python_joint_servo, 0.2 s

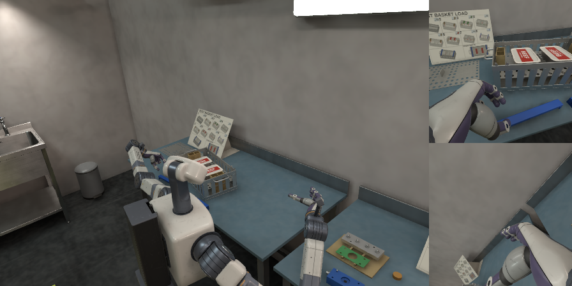R joints 36 41 -8 120 -98 51 -93, 534 -133 264, 3 100 6, 99 -3 -13, 96, tips 15 -12 123, 21 106 124, 4 106 125, -13 107 122, -28 104 102. L joints -31 76 97 34 77 -113 -38, 195 780 97, 14 -52 -84, -97 -26 0, 31, tips 15 -25 124, 23 -69 125, 6 -72 124, -10 -40 65, -22 -39 59. Torso joints 598. Base. Camera -250 -949 1013, 40 82 -41, 88 -47 -9
right.servo_j([0.623, 0.719, -0.142, 2.090, -1.710, 0.886, -1.625])
right.gripper.move(0.096)
right.move_thumb(0.015, -0.012, 0.123)
right.move_index(0.021, 0.106, 0.124)
right.move_middle(0.004, 0.106, 0.125)
right.move_ring(-0.013, 0.107, 0.122)
right.move_little(-0.028, 0.104, 0.102)
left.servo_j([-0.543, 1.326, 1.701, 0.590, 1.340, -1.969, -0.658])
left.gripper.move(0.031)
left.move_thumb(0.015, -0.025, 0.124)
left.move_index(0.023, -0.069, 0.125)
left.move_middle(0.006, -0.072, 0.124)
left.move_ring(-0.010, -0.040, 0.065)
left.move_little(-0.022, -0.039, 0.059)
torso.move(0.598)
base.move(0.000, 0.000, 0.000)

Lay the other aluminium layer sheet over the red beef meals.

right.servo_j([0.623, 0.719, -0.143, 2.091, -1.712, 0.886, -1.623])
left.servo_j([-0.495, 1.245, 1.617, 0.686, 1.375, -1.939, -0.631])
left.gripper.move(0.023)
left.move_thumb(0.015, -0.028, 0.123)
left.move_middle(0.006, -0.069, 0.124)
left.move_ring(-0.010, -0.041, 0.065)
left.move_little(-0.021, -0.039, 0.059)
